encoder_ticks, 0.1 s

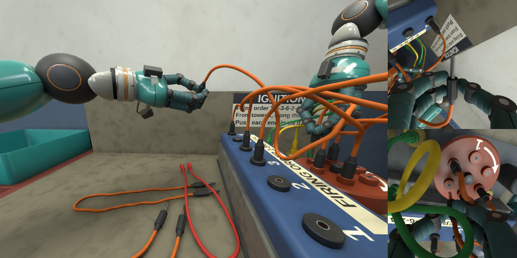R joints 104 82 -94 93 -55 79 17, 457 -301 1006, -14 29 -95, -98 -18 9, 3, tips 0 -13 145, 12 7 146, -12 7 147. L joints 58 46 -42 111 66 -19 -131, 529 -44 1085, 45 -89 -5, 68 31 66, 9, tips 0 13 144, 12 -13 146, -12 -12 146. Torso joints 469. Base. Head -4 13. Camera 200 -7 1071, 97 -7 -23, -7 -100 0
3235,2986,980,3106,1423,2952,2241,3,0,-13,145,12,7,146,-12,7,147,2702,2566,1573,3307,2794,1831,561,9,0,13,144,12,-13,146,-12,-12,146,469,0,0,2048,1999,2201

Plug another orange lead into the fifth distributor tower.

3235,2989,980,3107,1422,2953,2238,0,0,10,133,12,-10,137,-12,-12,137,2702,2566,1573,3306,2794,1831,561,0,0,1,139,12,-4,142,-12,-2,142,469,0,0,2048,1999,2201
